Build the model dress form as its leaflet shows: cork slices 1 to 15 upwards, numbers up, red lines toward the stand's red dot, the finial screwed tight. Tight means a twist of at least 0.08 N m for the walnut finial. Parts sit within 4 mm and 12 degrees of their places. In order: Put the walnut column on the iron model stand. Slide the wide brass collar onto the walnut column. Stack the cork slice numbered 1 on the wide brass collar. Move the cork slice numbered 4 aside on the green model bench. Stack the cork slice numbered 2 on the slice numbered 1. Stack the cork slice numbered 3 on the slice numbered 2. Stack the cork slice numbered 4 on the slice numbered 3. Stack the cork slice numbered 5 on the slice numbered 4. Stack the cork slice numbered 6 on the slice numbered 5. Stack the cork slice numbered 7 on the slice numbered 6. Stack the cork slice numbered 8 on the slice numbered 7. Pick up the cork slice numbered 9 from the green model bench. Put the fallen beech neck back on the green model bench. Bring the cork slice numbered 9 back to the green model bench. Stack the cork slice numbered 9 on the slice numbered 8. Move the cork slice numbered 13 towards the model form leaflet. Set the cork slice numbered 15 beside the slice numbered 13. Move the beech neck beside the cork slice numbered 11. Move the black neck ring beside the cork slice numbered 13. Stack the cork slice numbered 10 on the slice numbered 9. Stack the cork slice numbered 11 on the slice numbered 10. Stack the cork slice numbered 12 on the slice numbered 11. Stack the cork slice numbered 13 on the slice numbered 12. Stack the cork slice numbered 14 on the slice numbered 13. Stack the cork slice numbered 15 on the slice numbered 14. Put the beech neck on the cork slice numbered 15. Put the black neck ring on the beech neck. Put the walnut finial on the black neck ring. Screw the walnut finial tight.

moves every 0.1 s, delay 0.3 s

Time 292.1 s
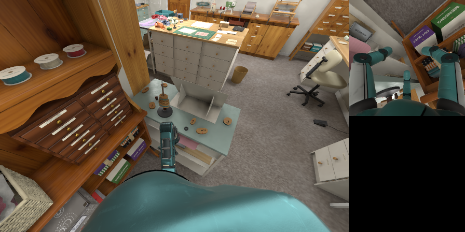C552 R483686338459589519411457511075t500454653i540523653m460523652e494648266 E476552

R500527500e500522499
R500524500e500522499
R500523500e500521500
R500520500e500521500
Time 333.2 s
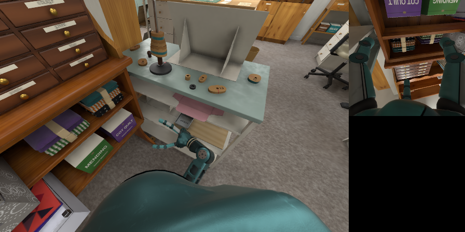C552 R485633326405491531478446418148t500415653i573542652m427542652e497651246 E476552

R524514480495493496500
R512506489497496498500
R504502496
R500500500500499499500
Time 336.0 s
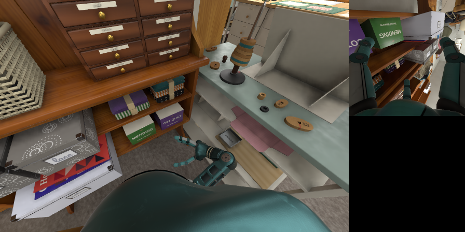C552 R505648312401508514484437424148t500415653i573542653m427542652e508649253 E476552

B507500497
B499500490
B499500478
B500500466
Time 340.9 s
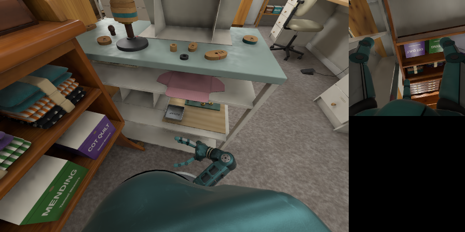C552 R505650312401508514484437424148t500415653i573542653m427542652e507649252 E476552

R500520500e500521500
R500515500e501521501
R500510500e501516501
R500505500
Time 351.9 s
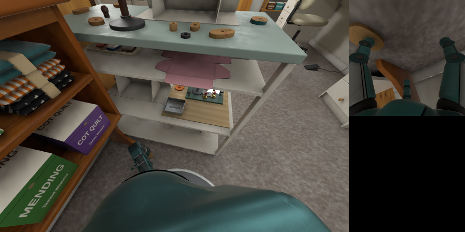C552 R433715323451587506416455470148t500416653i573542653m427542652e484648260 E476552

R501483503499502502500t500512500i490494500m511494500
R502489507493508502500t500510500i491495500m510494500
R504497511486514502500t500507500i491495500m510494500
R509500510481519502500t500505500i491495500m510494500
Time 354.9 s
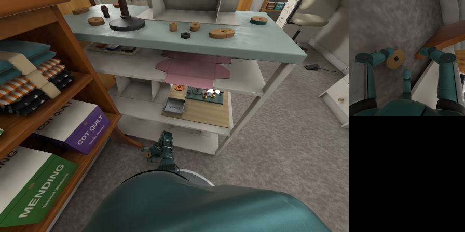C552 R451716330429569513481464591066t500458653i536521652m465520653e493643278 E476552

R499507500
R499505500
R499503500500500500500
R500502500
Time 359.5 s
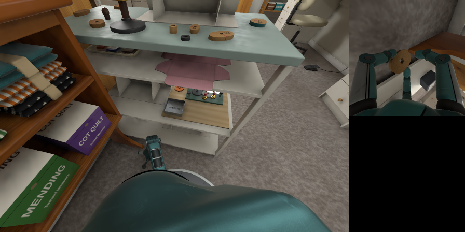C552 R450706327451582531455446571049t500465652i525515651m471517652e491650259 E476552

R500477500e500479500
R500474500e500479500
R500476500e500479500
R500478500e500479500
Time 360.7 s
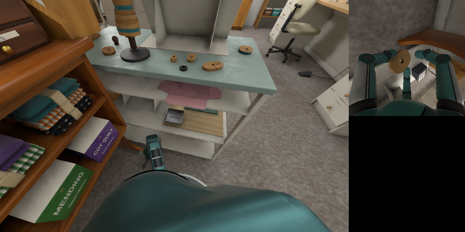C552 R450704327451582531455446571049t500465652i525515651m471517652e491650259 E476552

R500478500m504496499e500479500
R500479500m504496499e500479500
R500480500m504496498e500479500
R500480500m504496498e500479500
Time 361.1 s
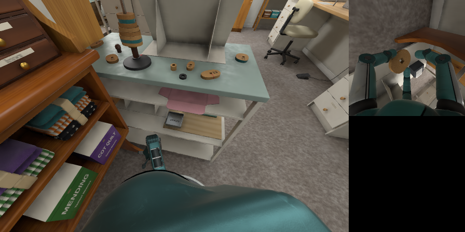C552 R450705327451582531455446571049t500465652i525515651m471517652e491650259 E476552

R500478500m504496499e500479500
R500478500m504496499e500479500
R500480500m504496499e500479500
R500480500m504496499e500479500
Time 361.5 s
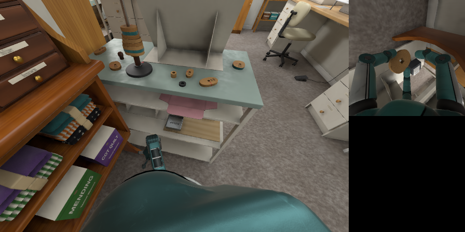C552 R450704327451582531455446571049t500465652i525515651m471517652e491650259 E476552

R500478500m504496499e500479500
R500479500m504496499e500479500
R500480500m504496498e500479500
R500479500m504496498e500479500
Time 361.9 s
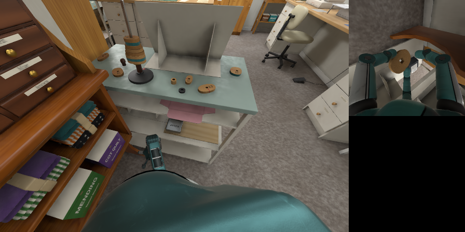C552 R450705327451582531455446571049t500465652i525515651m471517652e491650259 E476552

R500479500m504496499e500479500
R500479500m504496499e500479500
R500479500m504496499e500479500
R500478500m504495499e500479500
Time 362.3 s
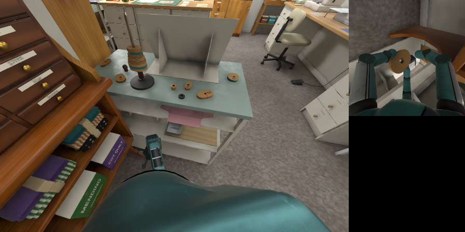C552 R450704327451582531455446571049t500465652i525515651m471517652e491650259 E476552

R500479500m504495499e500479500
R500480500m504495499e500479500
R500479500m504495498e500479500
R500478500m504495498e500479500
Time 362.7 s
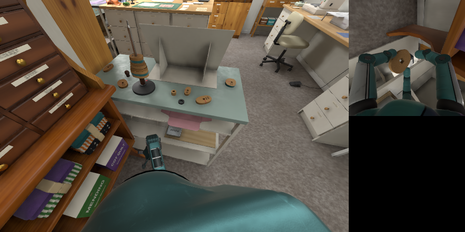C552 R450704327451582531455446571049t500465652i525515651m471517652e491650259 E476552

R500479500m504495498e500479500
R500479500m503496499e500479500
R500480500m503496499e500479500
R500480500m503495499e500479500
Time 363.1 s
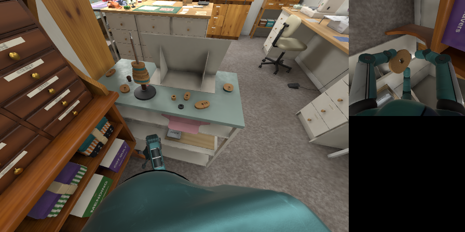C552 R450704327451582531455446571049t500465652i525515651m471517652e491650259 E476552

R500480500m504495499e500479500
R500482500m504495499e500479500
R500485500m504495499e500479500
R500488500m504495498e500484500
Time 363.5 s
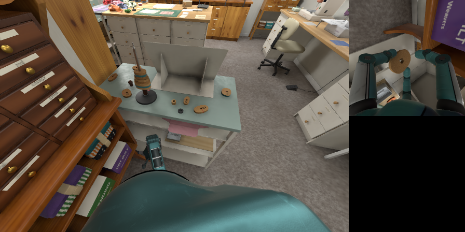C552 R450705327451582531455446571049t500465652i525515651m471517652e491650259 E476552

R500491500m504495498e500490500
R500495500m503495498e500496500
Rm503495499
Rm503495499
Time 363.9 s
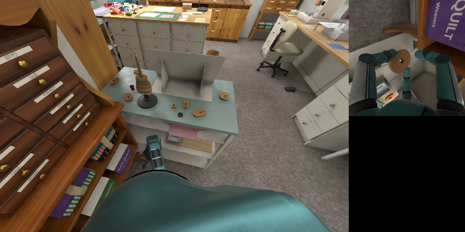C552 R450707327451582531455446571049t500465652i525515651m471517652e490650259 E476552

Rm503495499
Rm504495499
Rm504495499
R500498500m503495499
R500494500m503495499e500494500
R500487500m503495499e500486500
R500479500m503495499e500480500
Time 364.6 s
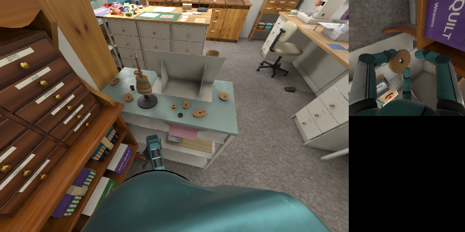C552 R450706327451582531455446571049t500465652i525515651m471517652e491649259 E476552

R500474500m503495499e500479500
R500473500m503495498e500479500
R500477500m503495498e500479500
R500479500m503495499e500479500
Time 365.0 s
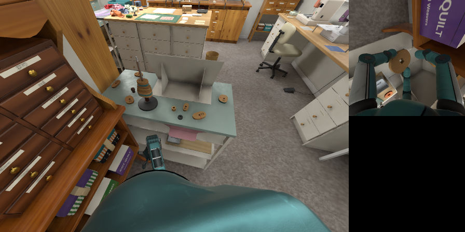C552 R450705327451582531455446571049t500465652i525515651m471517652e491650259 E476552

R500480500m503495499e500479500
R500480500m503495499e500479500
R500480500m503495499e500479500
R500483500m503495499e500479500
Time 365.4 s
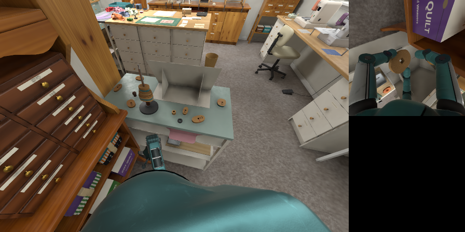C552 R450704327451582531455446571049t500465652i525515651m470517652e491650259 E476552

R500490500m503495499e500484500
Rm503495499
R500500500m503495499
Rm503495499
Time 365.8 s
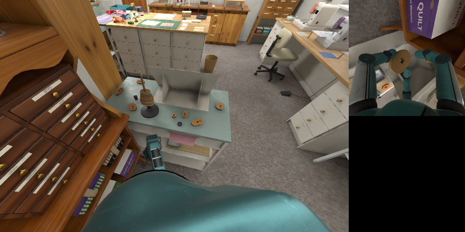C552 R450706327451582531455446571049t500465652i525515651m470517652e490650259 E476552

Rm503495499
Rm503495499
R505503499498504499500m503495499
R512510497496510499500m503495499
R522518494493517498500m503495499
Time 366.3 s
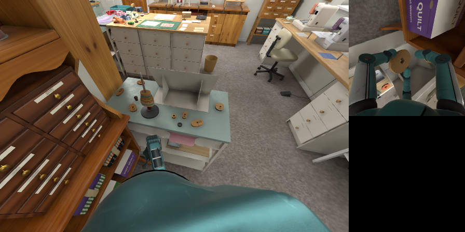C552 R450706327451582531455446571049t500465652i525515651m470517652e491649259 E476552

R531524490490524497500m503495499
R535527485487528497500m503495499
R535527482487529497500m503495499
R533526479487529496500m503495499
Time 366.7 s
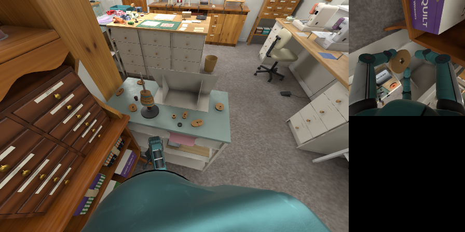C552 R455711325457584532464451580049t500465652i525515651m470517652e492650257 E476552

R532525476486529496500m503495499
R529522473486529497500m503495499
R527521471486529497500m503495499
R524519469485528497500m503495499
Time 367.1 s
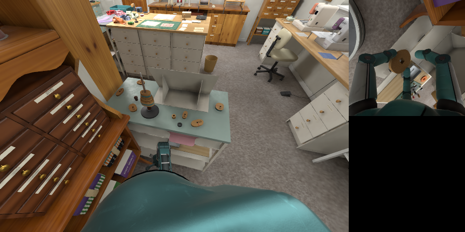C552 R471723318474592530500469595049t500465652i525515651m470517652e494650253 E476552

R521517468485528497500m503495499
R517515466485528498500m503495499
R513512466485528499500m503495499
R509509468485528499500m503495499
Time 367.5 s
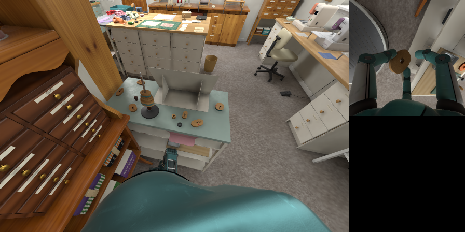C552 R483732306489598517540488591049t500465652i525515651m470517652e495651250 E476552

R506508468484528500500m503495499
R502505470484528502500m503495499
R498502473485528503500m503495499
R495499477485528503500m503495499
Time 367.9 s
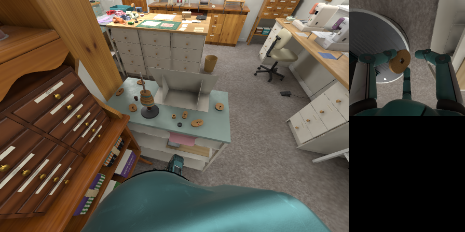C552 R489737290494600498574506567049t500465652i525515651m470517652e496651246 E476552

R493497481486528504500m503495498
R492494486487528506500m503495498
R490492490487528508500m503495499
R490488497489528509500m503495499
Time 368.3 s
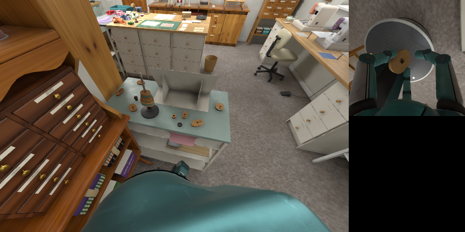C552 R488738278486597479594520528049t500465652i525515651m470517652e495651243 E476552

R490485505491528510500m503495499
R493481513492529512500m503495499
R497478519494529513500m503495499
R504473526498528514500m503495499
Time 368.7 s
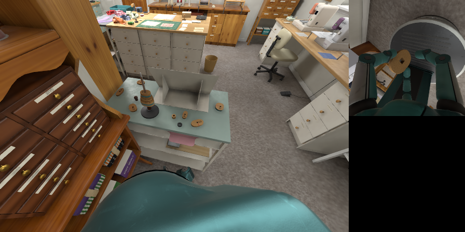C552 R484735274465589472593532483049t500465652i525515651m470517652e493651240 E476552

R511469531501528514500m503495499
R519465534504527514500m503495499
R526463535507524513500m503495499
R532461533510521510500m503495499
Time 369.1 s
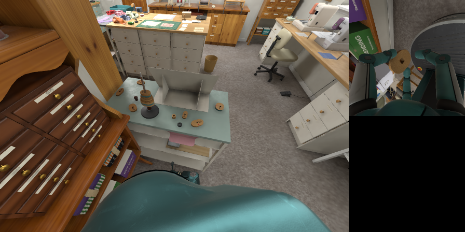C552 R482725282439578486570545444049t500465652i525515651m470517652e492651240 E476552

R535460529511519508500m503495499
R538460525513517506500m503495499
R540460521514515505500m503495499
R541459517514512503500m503495499
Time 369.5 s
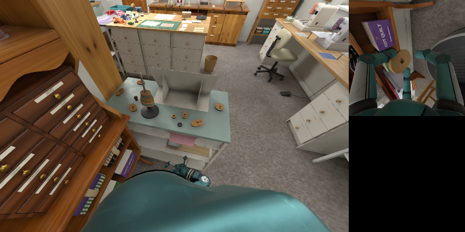C552 R492708298426564518536561429049t500465652i525515651m470517652e493651242 E476552

R542457513514511501500m503495499
R542456509514510499500m503495499
R541455506514509498500m503495499
R540455503513507496500m503495499
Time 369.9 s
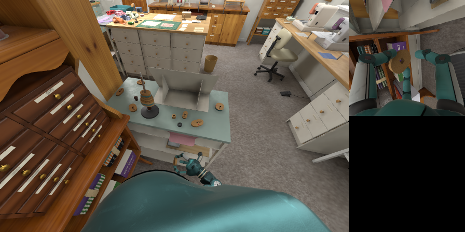C552 R509691308428553546516576437049t500465652i525515651m470517652e497651244 E476552

R540454501513506494500m503495499
R540453499513504493500m503495499
R539452497511503492500m503495499
R538451497509502491500m503495499
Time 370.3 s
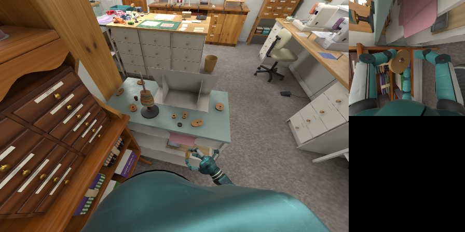C552 R527671311437544564511587452049t500465652i525515651m470517652e503650246 E476552

R538451499506500491500m503495499
R539453507500499491500m503495499
R540457517493498492500m503494499
R537466530485498496500m503494499
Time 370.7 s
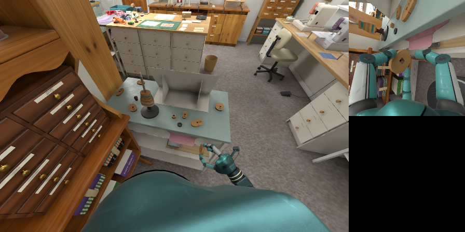C552 R544650310446540574520592466049t500465652i525515651m470517652e515648248 E476552

R533478543476500502500m503495499
R524491551471503505500m503495499
R515501553470505507500m503495499
R505510551470506507500m503495499
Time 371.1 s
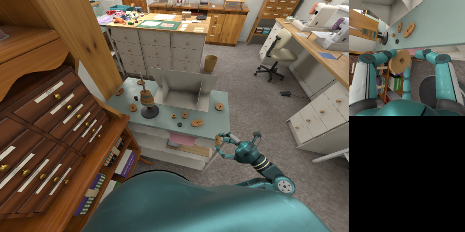C552 R561633317448552568531585458049t500465652i525515651m470517652e536640254 E476552

R498516548469507507500m503495498
R494519539473508505500m503494498
R492519529478507503500m503495499
R492516518485505502500m503495499
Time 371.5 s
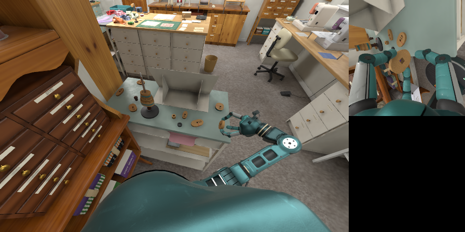C552 R568632338444571543520562424049t500465652i525515651m470517652e549626271 E476552

R494511510491503501500m503495499
R497508504496502500500m503495499
Rm503495499
R500502500m503495499
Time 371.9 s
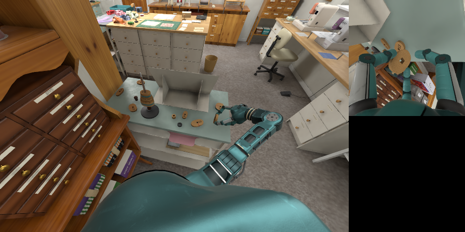C552 R565639350442578523510535407049t500465652i525515651m470517652e549618283 E476552

R500500500500500500500m503495499
R500500500m503495499
Rm503495499
Rm503495499
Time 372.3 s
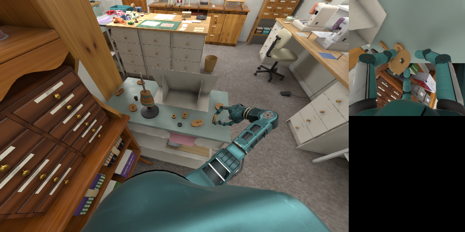C552 R565641351442579521508531405049t500465652i525515651m470517652e549619284 E476552

Rm503495499
Rm503495499
R500505500m503495499
R500513500m503495499
R500518500m503495499
R500518500m503495499
R500515500m503494499
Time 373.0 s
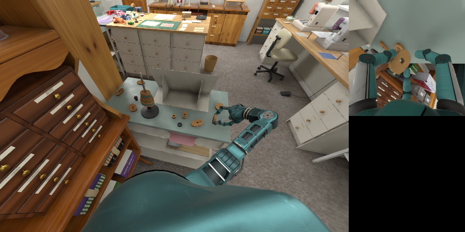C552 R565642352442579521508531405049t500465652i525515651m470517652e549618284 E476552

R500512499m503494499
R500509499m503495499
R500505500m503495499
R500502500m503495499
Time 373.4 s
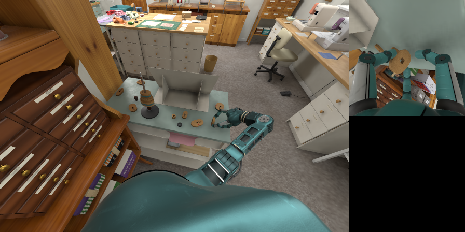C552 R565649352442579521508531405049t500465652i525515651m470517652e548620283 E476552

R500501500m503495499
Rt500502500m501498500
Rt500499500m499500500
Ri501501500
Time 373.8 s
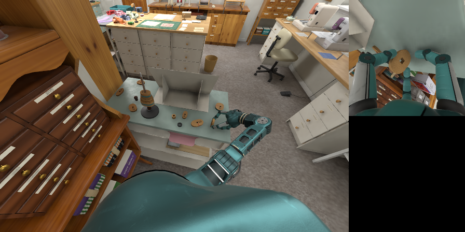C552 R565652351442579521508531405049t500465652i525515651m470517652e547620283 E476552

Rt500498500i502501500m499501500
Rt500498500i503502500m498501500
Rt500497500i503502500m497502500
Rt500496500i507504501m496502500
